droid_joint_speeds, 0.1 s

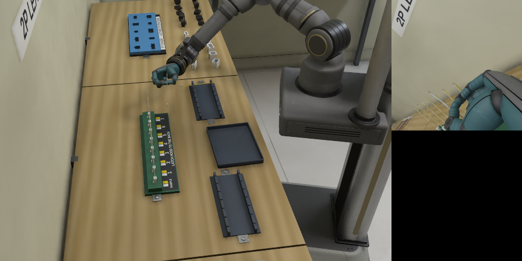R joints 39 64 46 93 65 56 -48, 513 190 939, -40 92 1, 91 40 -4, 0, tips 15 33 90, 16 42 92, 6 38 53. Torso joints 502. Base. Camera 259 1247 1647, 12 -77 -63, -99 -16 0

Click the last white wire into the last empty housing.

[-0.29, 0.33, 0.03, -0.55, 0.15, -0.08, 0.13, 1.00, 0.000, 0.000, 0.000, 0.000, 0.000, 0.000, 0.000, 0.000, 0.000, 0.000, 0.000, 0.000, 0.00]
